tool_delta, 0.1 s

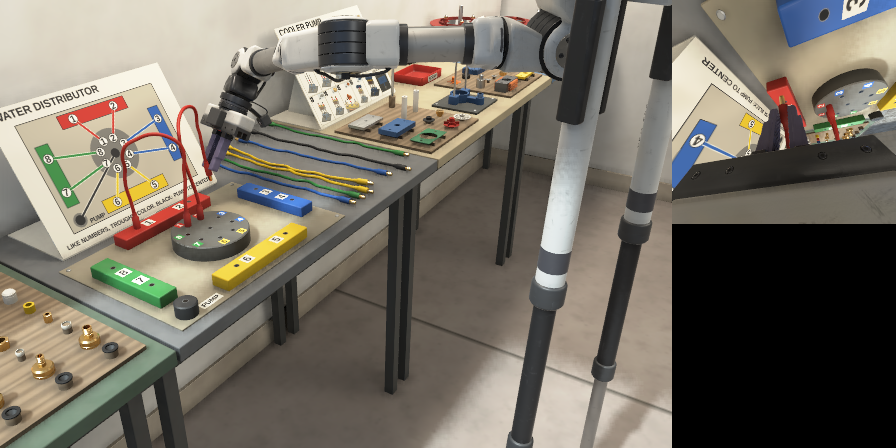R -276 547 1304, -39 83 -41, 75 2 -66, 12. Base. Camera 641, -1 47 88, 100 2 0

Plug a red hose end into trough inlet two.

R469497531501484504488 B500500500
